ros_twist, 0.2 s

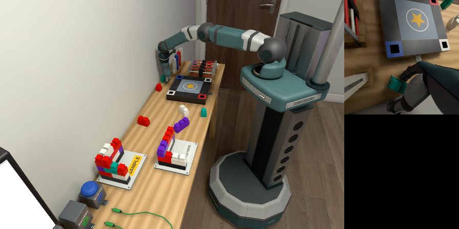R 370 -632 43, 3 -65 -76, 1 76 -65, 70, tips 15 4 124, 21 89 125, 4 90 125. Base. Camera 765 744 845, -23 -74 -63, -94 34 -6

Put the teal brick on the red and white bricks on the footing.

twist: {linear: {x: 0.000, y: 0.003, z: -0.004}, angular: {x: 0.04, y: 0.03, z: 0.18}}
gripper: {position: 0.062}
thumb: {thumb_x: 0.000, thumb_y: 0.027, thumb_z: 0.000}
index: {index_x: -0.001, index_y: -0.029, index_z: 0.001}
middle: {middle_x: 0.000, middle_y: -0.024, middle_z: 0.000}
cmd_vel: {linear: {x: 0.000, y: 0.000}, angular: {z: 0.00}}
